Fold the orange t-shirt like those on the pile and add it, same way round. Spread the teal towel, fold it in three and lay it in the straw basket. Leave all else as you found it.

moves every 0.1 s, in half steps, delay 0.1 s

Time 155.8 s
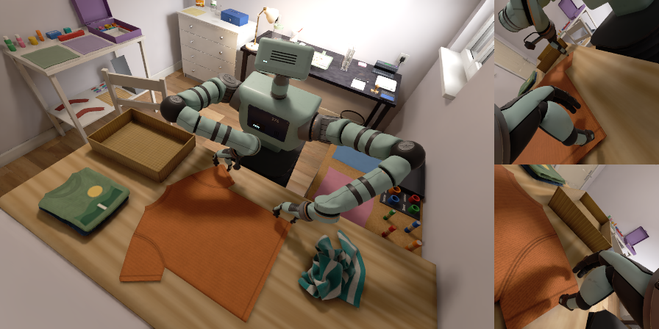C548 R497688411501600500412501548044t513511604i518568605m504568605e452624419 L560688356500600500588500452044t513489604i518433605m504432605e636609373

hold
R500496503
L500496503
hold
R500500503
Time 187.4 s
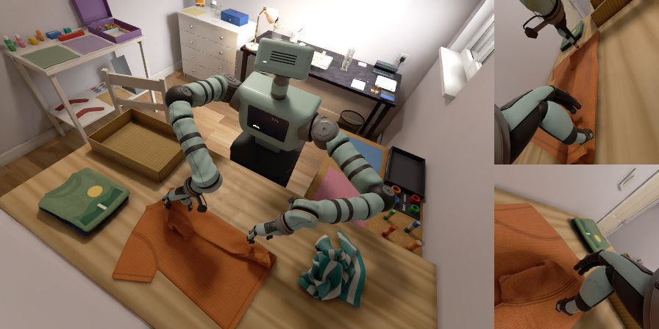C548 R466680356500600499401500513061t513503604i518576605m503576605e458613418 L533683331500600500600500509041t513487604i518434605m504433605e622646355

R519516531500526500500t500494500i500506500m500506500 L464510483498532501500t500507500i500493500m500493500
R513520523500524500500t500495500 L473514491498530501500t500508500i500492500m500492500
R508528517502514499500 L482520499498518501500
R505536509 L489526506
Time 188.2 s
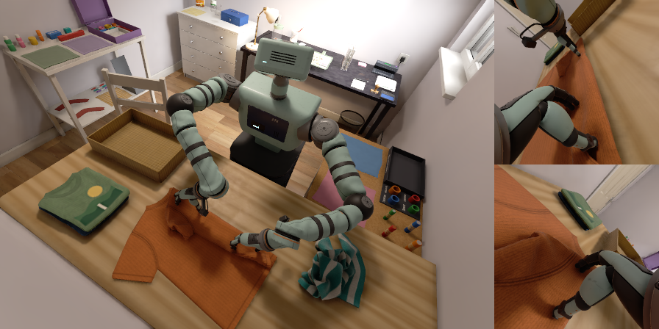C548 R470692363501600500405501532075t512495604i518583605m503583605e459620416 L524692327500600500599500485061t513498604i518424605m503424605e612653353

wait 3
Rm500501500
hold
R501498504 L501498504
R502498509 L503498508
R504496515e494508499 L505496514
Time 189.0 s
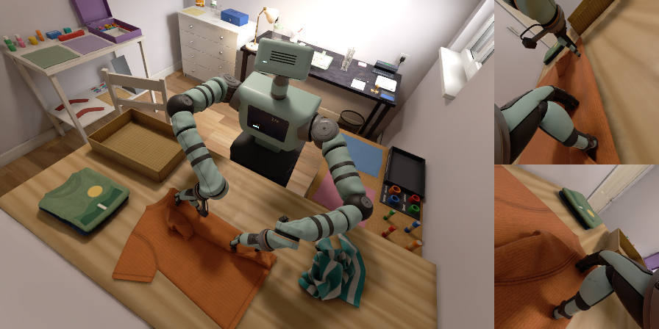C548 R470692363501600500405501532075t512495604i518583605m503583605e459620416 L524692328499600500599501485062t513498604i518423605m503423605e613653353

R508496519 L508496519
R509498521 L509498521
R510498523 L510498523
R510498523 L510498523
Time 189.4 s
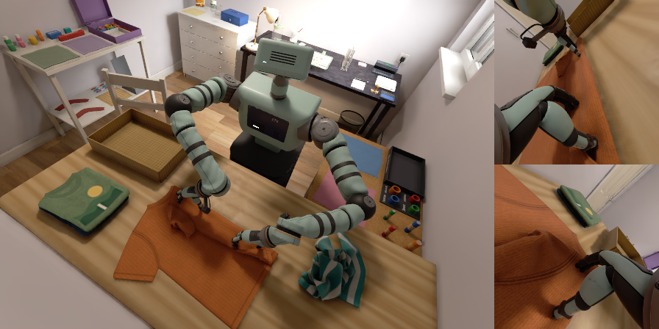C548 R471692366501600500405501532075t512495604i518583605m503583605e457620417 L526692331499600500599501485062t513498604i518423605m503423605e616653353

R509496521 L510498520
R509496521 L510498520m500500501
R509498518 L508496519
R507498515 L506496518
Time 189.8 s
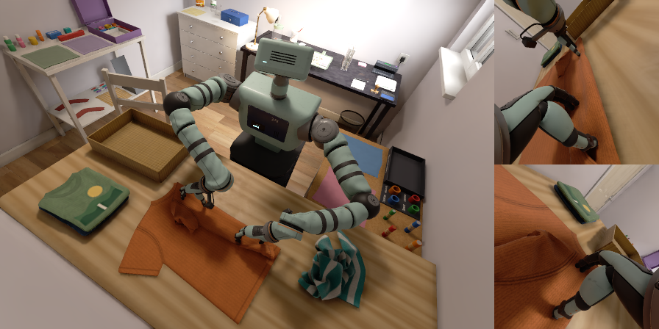C548 R474692370501600500405501532075t512495604i518583605m503583605e456619418 L528692335499600500599501485062t513498604i518423605m503423605e619653354

R504498512 L505498514m500501500
R503498510
L501498504
R500498503
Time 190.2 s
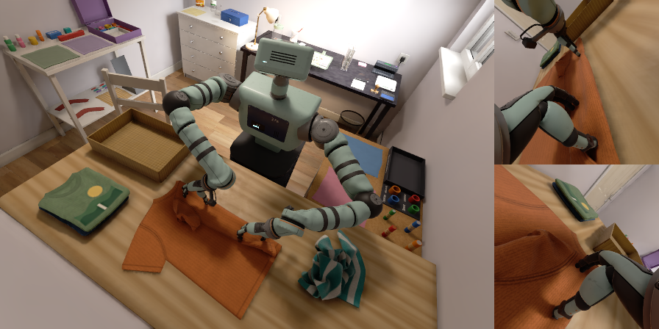C548 R475692372501600500405501532075t512495604i518583605m503583605e455618418 L529692337499600500599501485062t513498604i518423605m503424606e621652355

Rm500499500
hold
Lm500500499
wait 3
R501496504 L501496504
R502494509 L502494509m501500500
R504494512 L504494512
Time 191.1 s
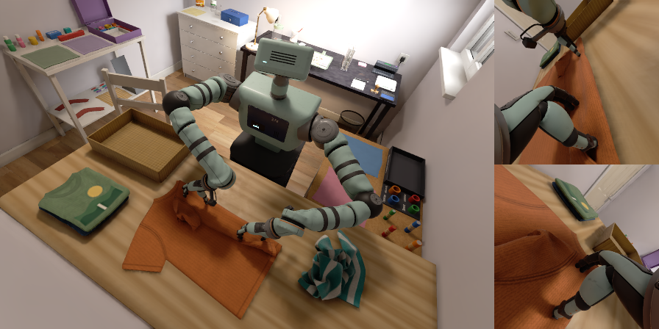C548 R475692372501600500405501532075t512495604i518583605m503583605e455618418 L529692337500600500599500485062t513498604i518423605m503424605e621652355

R505496514 L507496515m500500501
R508498517 L508496517
R508498519 L508496519
R508496519 L509496521
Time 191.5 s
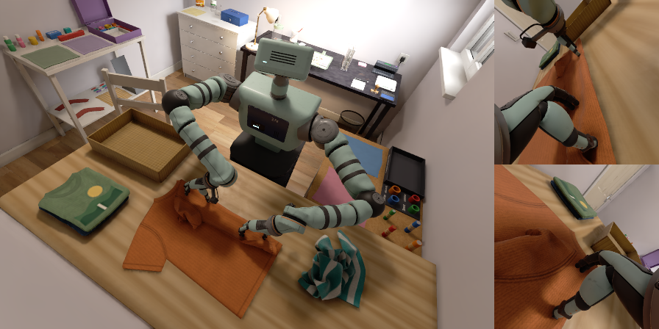C548 R477692375501600500405501532075t513495604i518583605m503583605e455618419 L531692340500600500599500485062t513498604i518423605m504423605e623652356

R509496521 L510496523
R509498521 L510496523
R508498519 L510498523
R508498517 L508498517
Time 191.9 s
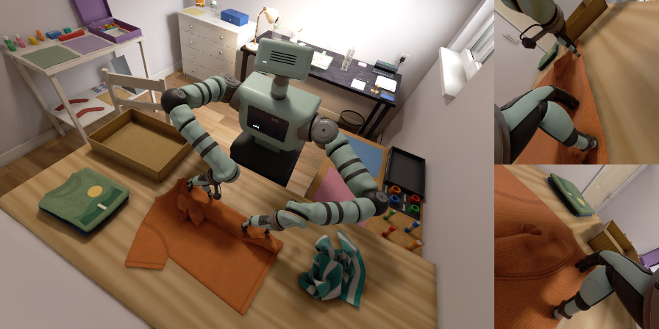C548 R479692379501600500405501532075t513495604i518583605m503583605e454617419 L533692345499600500599500485062t513498604i518423605m503423606e627651357

R505498514 L505496514
hold
hold
hold
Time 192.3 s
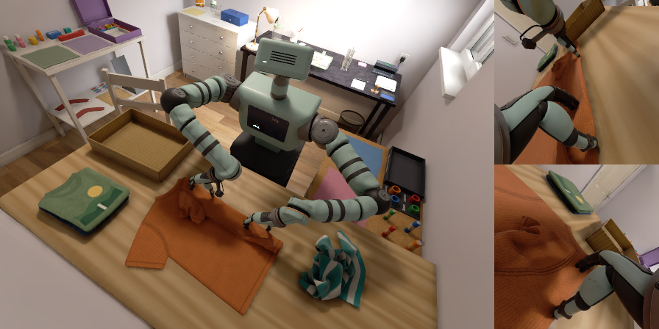C548 R480692381501600500405501532075t513495604i518583605m503583605e454617420 L535692347499600500599501485062t513498604i518423605m503423606e628650358

hold
R503496508m500501500 L502498509
R505498514 L505498514
R508500517 L508500517
R508502517 L508502517
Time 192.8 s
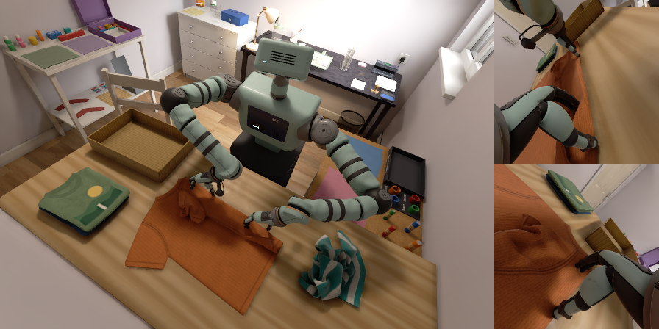C548 R480692382501600500405501532075t513495604i518583605m503583605e454617420 L535692348500600500599500485062t513498604i518423605m503423606e629650358

R507500515 L508500517
R508498514500498500500 L509498515499498498500
R510498513 L511498514m500500499
R511498514500498500500m500499500 L512500516502498499500
